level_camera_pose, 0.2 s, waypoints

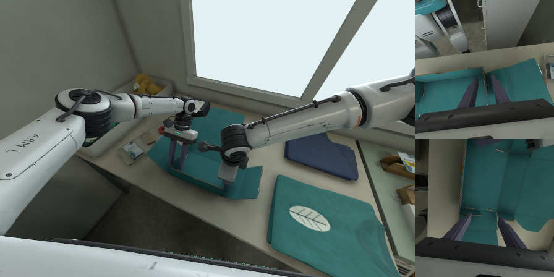R 85 486 261, 9 97 24, 36 -25 90, 79. L -139 531 317, -21 84 -50, -92 0 38, 38. Base. Head 7 49. Camera 579, 0 75 66, 100 0 0
R521622315509597524536475590079 L465633329479584450408500538038 B500500500 E500500

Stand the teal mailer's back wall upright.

R521623315510597524537474589080 L465633330479584450408500538042 E500499
